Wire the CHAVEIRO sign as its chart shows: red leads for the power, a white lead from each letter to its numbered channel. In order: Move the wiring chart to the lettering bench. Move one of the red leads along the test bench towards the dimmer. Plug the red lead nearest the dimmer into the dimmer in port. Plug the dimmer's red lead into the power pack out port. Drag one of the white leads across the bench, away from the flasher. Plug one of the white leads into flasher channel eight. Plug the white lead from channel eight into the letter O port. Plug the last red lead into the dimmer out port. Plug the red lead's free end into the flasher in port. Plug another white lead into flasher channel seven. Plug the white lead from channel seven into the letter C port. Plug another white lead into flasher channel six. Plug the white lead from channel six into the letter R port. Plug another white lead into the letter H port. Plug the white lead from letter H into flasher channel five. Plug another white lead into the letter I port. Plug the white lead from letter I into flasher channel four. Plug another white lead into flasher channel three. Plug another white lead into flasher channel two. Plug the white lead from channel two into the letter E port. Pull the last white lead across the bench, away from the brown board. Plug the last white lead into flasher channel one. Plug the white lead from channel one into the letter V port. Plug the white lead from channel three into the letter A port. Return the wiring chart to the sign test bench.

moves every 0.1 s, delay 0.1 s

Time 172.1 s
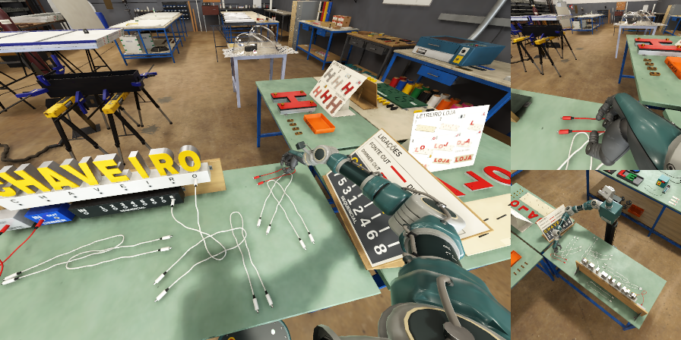C545 R526646391443581489488504599011t517529606i517566608m506544574r490540566l478539559e587593295 E489546

R485518506503482501500
R485519505503483501500
R484520503503484501500
R484523499502488500500
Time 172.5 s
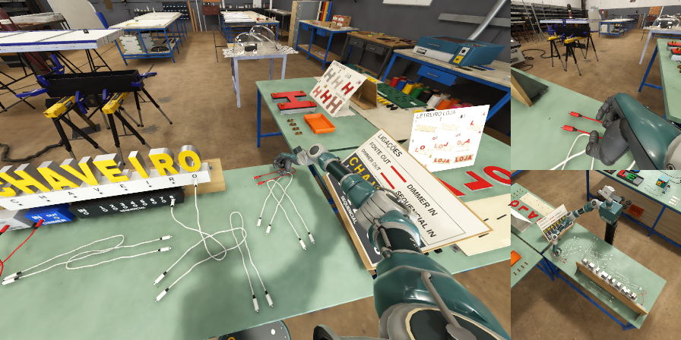C545 R520654393445580477462500592011t517529606i517566608m506544574r490540566l478539559e572599303 E489546

R486522497502493500500
R492514496
hold
R500499498
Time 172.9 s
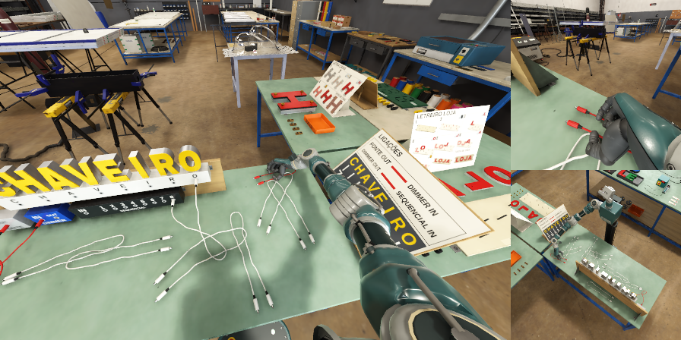C546 R515663393447580472451498587011t517529606i517566608m506544574r490540566l478539559e560601308 E489546

hold
R497499498
R491499495
R484500491
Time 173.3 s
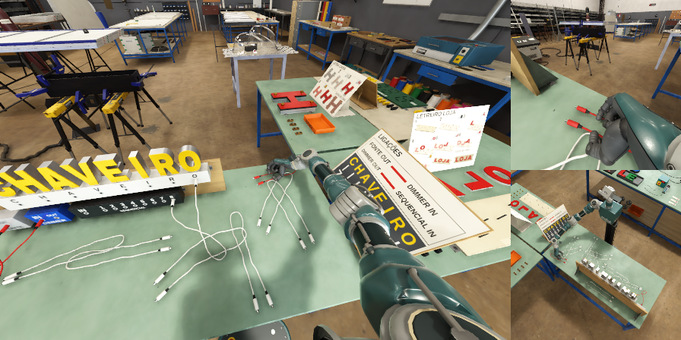C545 R515663393448581472451498587011t517529606i517566608m506544574r490540566l478539559e560601308 E489546

R480502489500502500500e508505494
R478504489500503500500e507505493
R482509490500504499500e502507494
R487514492500504499500
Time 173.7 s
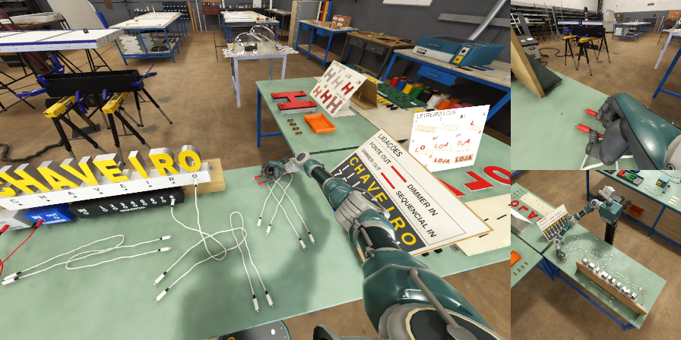C545 R507664390447581474453498588011t517529606i517566608m506544574r490540566l478539559e563603305 E489546

R492515495
R497513497500501500500
R499507499
hold
